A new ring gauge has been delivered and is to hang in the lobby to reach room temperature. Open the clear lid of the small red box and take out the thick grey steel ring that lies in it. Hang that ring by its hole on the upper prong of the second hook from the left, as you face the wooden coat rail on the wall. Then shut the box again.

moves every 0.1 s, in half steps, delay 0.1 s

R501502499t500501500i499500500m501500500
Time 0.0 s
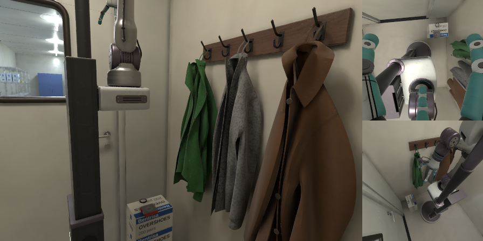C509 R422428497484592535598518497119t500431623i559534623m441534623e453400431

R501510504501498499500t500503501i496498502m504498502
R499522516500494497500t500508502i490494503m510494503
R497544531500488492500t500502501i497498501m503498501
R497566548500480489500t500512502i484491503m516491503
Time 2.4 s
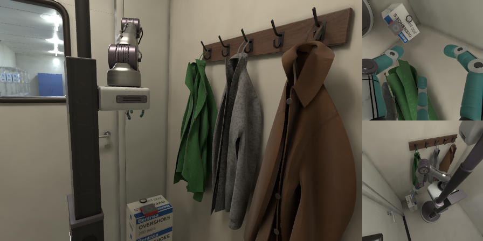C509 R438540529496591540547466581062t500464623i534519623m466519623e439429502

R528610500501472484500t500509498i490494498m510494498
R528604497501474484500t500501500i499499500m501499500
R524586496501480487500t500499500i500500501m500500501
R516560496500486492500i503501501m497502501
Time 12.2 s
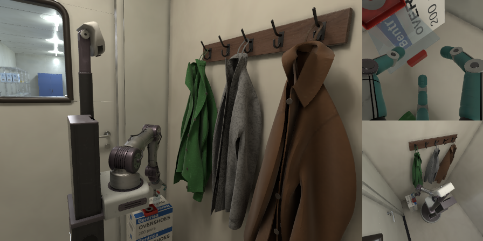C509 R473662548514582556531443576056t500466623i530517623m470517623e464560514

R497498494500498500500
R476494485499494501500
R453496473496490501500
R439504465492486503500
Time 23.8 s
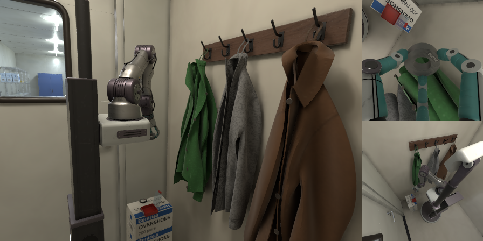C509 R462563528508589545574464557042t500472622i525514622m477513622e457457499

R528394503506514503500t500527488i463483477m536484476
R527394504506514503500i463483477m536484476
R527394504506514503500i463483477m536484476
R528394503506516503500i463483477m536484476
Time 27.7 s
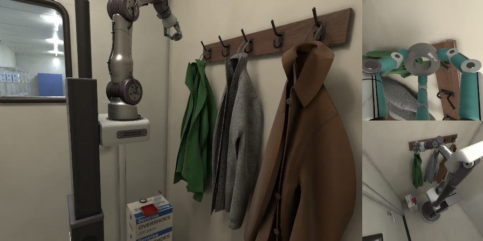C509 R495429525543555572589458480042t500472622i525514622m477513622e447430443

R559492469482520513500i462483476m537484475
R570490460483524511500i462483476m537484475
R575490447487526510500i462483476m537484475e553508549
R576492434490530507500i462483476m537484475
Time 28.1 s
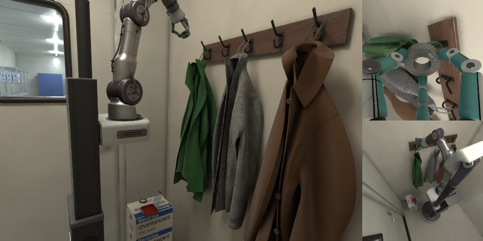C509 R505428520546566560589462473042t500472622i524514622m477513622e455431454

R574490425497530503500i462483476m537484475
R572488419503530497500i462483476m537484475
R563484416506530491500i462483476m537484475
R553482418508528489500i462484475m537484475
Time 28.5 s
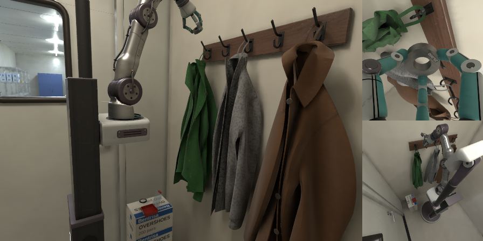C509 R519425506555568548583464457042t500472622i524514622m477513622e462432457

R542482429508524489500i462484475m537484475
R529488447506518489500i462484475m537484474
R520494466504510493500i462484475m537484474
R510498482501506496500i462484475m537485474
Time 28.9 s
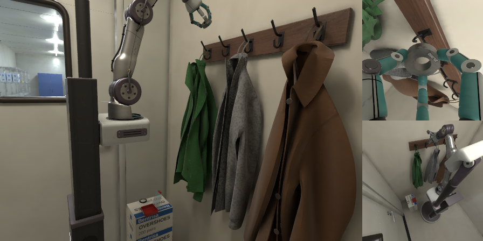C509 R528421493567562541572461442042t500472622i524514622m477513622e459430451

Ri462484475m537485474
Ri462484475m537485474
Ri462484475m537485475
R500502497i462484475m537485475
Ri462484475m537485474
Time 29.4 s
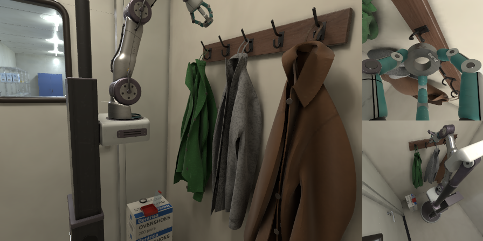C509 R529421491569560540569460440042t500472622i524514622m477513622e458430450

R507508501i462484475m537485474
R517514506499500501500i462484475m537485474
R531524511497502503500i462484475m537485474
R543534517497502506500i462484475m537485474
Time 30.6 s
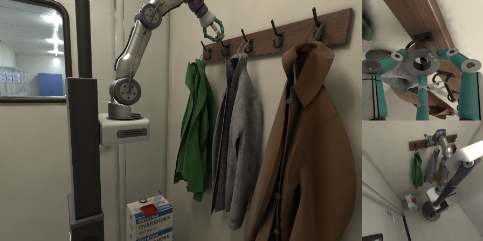C509 R545435498567565537571462440042t500472622i524514622m477513622e467433455

R511520506501500496500i462484475m537485474
R511520506i462484475m537485475
R510518504503500497500i462484475m537485475
R509518503503500497500i462484475m537485475
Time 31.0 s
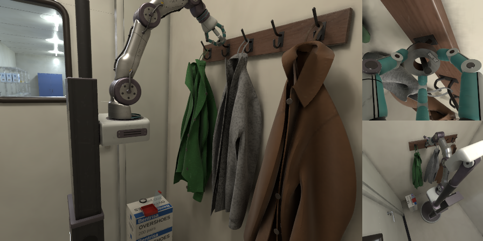C509 R548440500568563538570461440042t500472622i524514622m477513622e466432454

R507516501501500496500i462484474m537485474
R506516503501500496500i462484475m537485474
R504514501503500497500i462484475m537485475
R503510500503500497500i462484475m537485475
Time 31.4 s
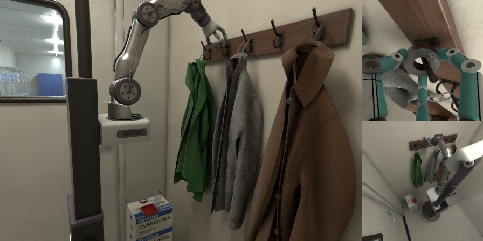C509 R549443501569560539569460440042t500472622i524514622m477513622e465432453

R501508499t500524490i462484475m537485475
Ri462484475m537485474
Ri462484475m537485475
Ri462484475m537485475
Ri462484475m537485475
Ri462484474m537485474
Ri462484474m537485474
Ri462484475m537485475
R500502497i462484476m537485475
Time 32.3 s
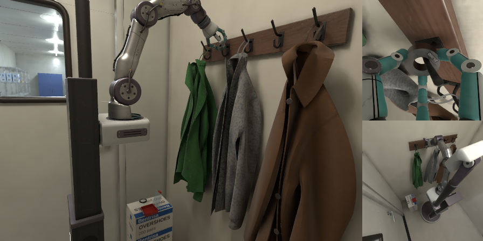C509 R550444501570559540568460439042t500471622i524514622m477513622e464432453

Ri462484475m537485474
Ri462484475m537485474
Ri462484475m537485474
Ri462484476m537485475
Ri462484476m537485475
Rt500514495i477489490m523490489
Rt500501500i497499500m503499500
Rt500498500i501501500m499501500
Rt500496500i503502500m497502500
Rt500491500i507504500m491505500
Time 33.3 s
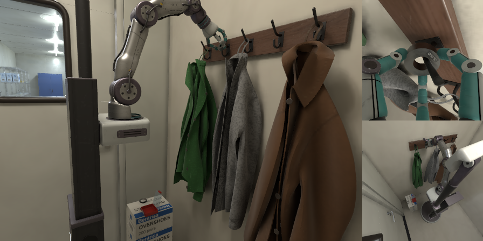C509 R550444501570559539568460439045t500469623i526515623m476514623e464432453

Rt500490500i509505500m489506500
Rt500494500i506504500m492505500
Rm496502500
R497500497
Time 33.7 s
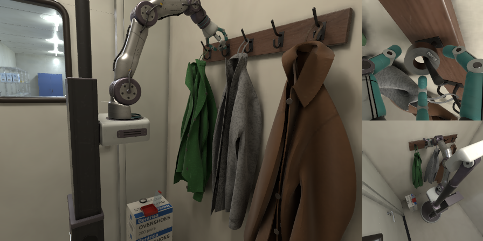C509 R550444501570559539568460439062t500461623i533519623m468519623e464432453

R494496494
R489488492
R482480487499500501500
R474470483497500503500
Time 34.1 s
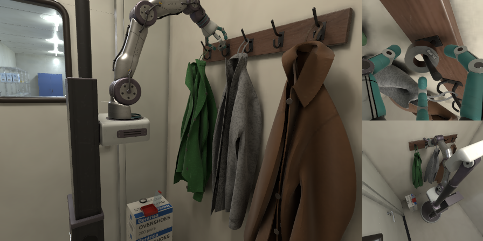C509 R548443501570559540568460439066t500460623i534520623m466520623e463431452

R467460476499500504500
R460452472499500504500
R455446469499500504500
R457448472499500504500
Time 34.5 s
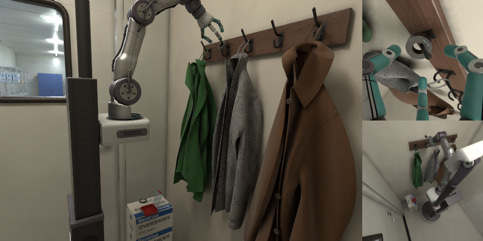C509 R541435496569561539569460440066t500460623i534520623m466520623e460431451

R469460478
R482476485499500501500
R493492493499500501500
hold
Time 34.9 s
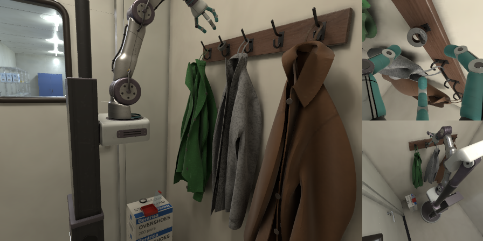C509 R534425492568563538570461440066t500460623i534520623m466520623e461431451

R501504499
hold
hold
R492514503499496501500
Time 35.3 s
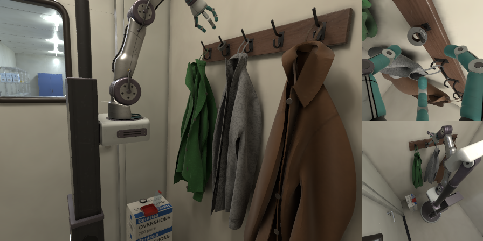C509 R534425492568563538570461440066t500460623i534520623m466520623e461431451

R482530510494492503500
R465552519490484504500
R452572526486476503500
R444584529484472504500
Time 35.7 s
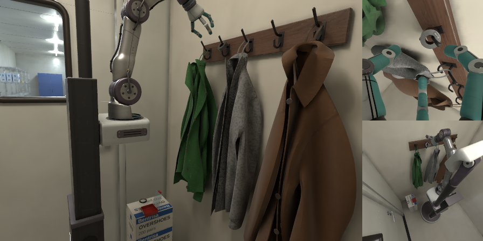C509 R530431494564566539574460446066t500460623i534520623m466520623e456430449

R439590530483472506500
R439594530483470506500
R442596530482468504500t500499500i501501500m499501500
R445598530483468503500
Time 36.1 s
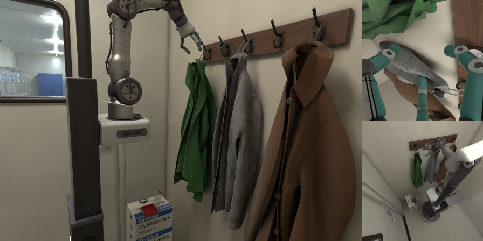C509 R518450500554572543584457467066t500460623i534520623m466520623e446429442

R446600531484470504500
R448600530484470504500
R451602530484468502500
R452602531486468500500
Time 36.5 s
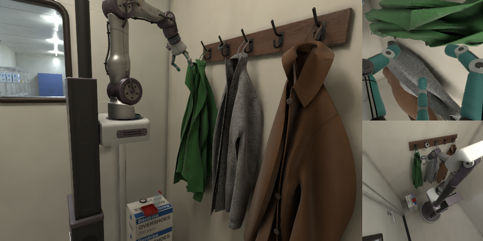C509 R506473506542579545589455495068t500459623i535520623m465520623e443429439

R454602530486468500500
R454604530486468500500
R454604530487470499500
R453604527487470499500
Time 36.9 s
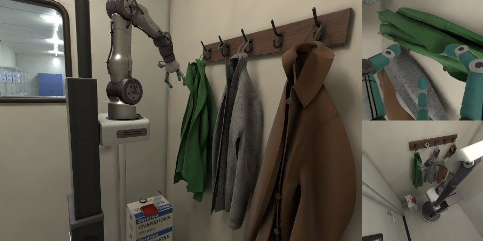C509 R497495512533583545587455520068t500459623i535520623m465520623e446429442

R453604527489470497500
R453606527489468497500
R453606527490468496500t500499500i501501500m499501500
R453606524491468497500
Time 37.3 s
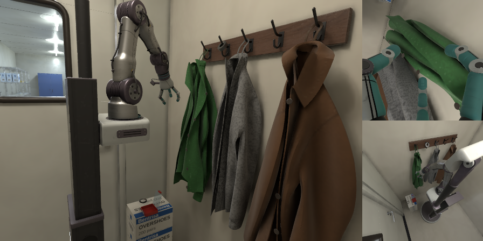C509 R487516518524586544579456543068t500459623i535520623m465520623e452430453

R452606523491470497500
R452606523491470497500
R452606520493468496500
R451606519493468496500
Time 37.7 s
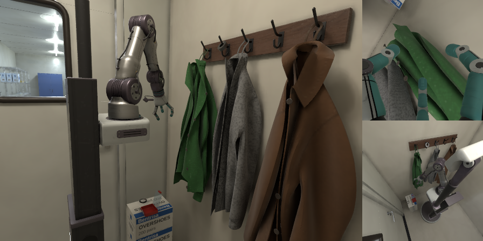C509 R478538522517589543566457562070t500459623i536521623m464521623e458436472

R449604517493468496500
R451604516493468496500
R451606513494468494500t500499500
R448606510494468494500
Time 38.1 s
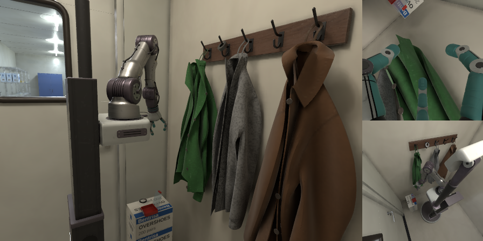C509 R468560526511591541548459578070t500458623i536521623m464521623e460450493

R448606507496468496500
R446606503496470496500
R448604499496468496500
R448604496496468496500
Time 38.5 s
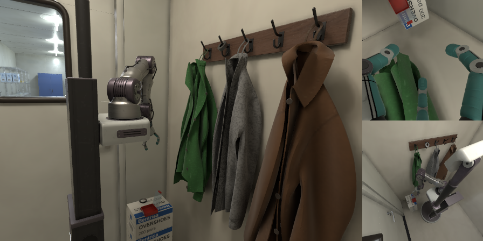C509 R458582527505592539528461588070t500458623i536521623m464521623e456470509

R449602495497468494500
R449600492497468494500
R452592489497472494500
R463570489499478496500
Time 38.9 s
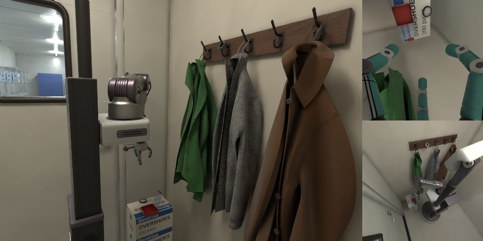C509 R448603527500593537505463593070t500458623i536521623m464521623e448492516

R476544490500486497500
R489522494500494500500
R496508499500498500500
R499502499
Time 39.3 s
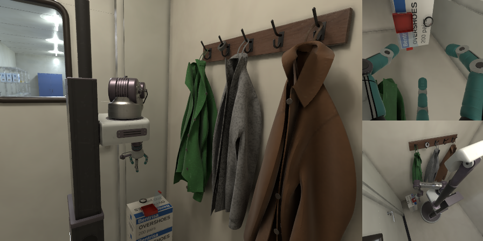C509 R444611526499593536496464593070t500458623i536521623m464521623e443503517

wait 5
R503500500
hold
hold
hold
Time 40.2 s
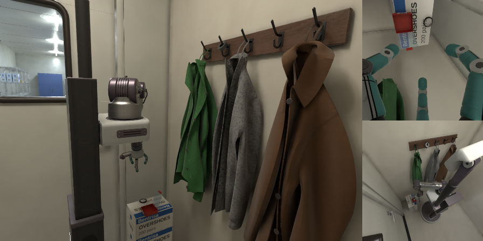C509 R444611526499593536496464593070t500458623i536521623m464521623e443503517

R501504499
R501512499e500508500
R501522499e500518500
R500530497e500528500
R500540500e500536500
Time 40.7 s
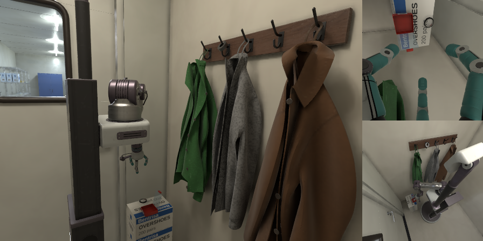C509 R444614526499593536496464593070t500458623i536521623m464521623e443505517

R500548500e500546500
R501556499e500554500
R501554499e500552500
R501550499e500548500
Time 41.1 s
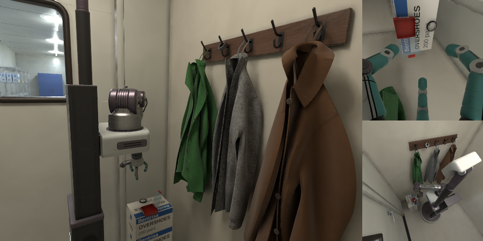C509 R443624526499593536496464593070t500458623i536521623m464521623e443515517

R501546499e500544500
R501546499e500544500
R501546499e500544500
R500544497e500540500
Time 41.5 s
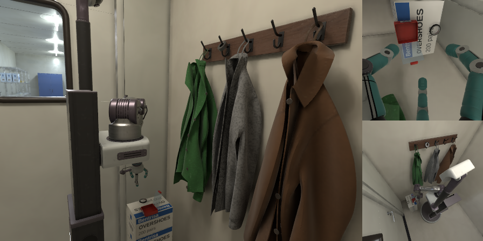C509 R443634526499593536496464593070t500458623i536521623m464521623e443525517

R501540499e500538500
R501540499e500536500
R501540499e500538500
R501536499e500534500
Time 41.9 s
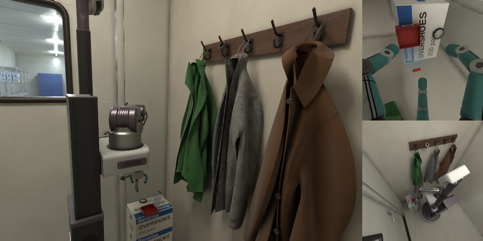C509 R443642526499593536496464593070t500458623i536521623m464521623e443533517

R501532499e500530500
R501530499e499530501
R501534499e500532500
R500536500e500534500
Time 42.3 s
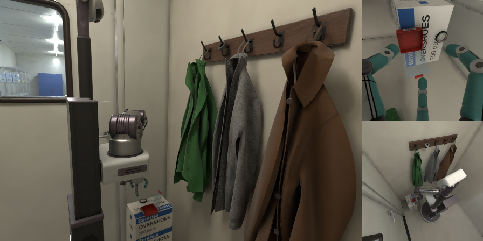C509 R444649526499593536496464593070t500458623i536521623m464521623e443540517

R500536500e500534500
R500536497e500532500
R500534497e500532500
R501532499e500530500
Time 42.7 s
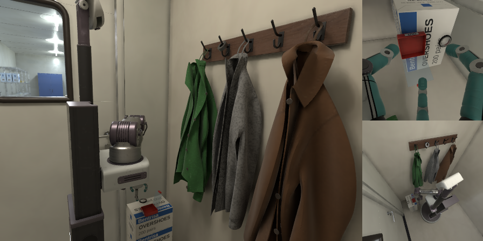C509 R443656526499593536496464593070t500458623i536521623m464521623e443547517

R501530499e501528501
R501532499e500530500
R501534499e500532500
R500534500e500532500
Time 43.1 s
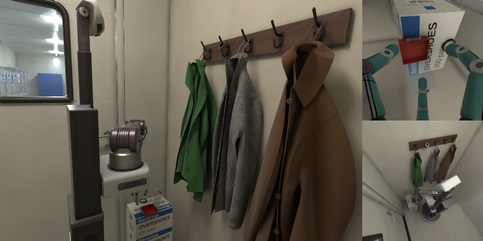C509 R443663526499593536496464593070t500458623i536521623m464521623e443554517

R501532499e499530501
R501526499e500524503
R501516499e500514503
Re499504501
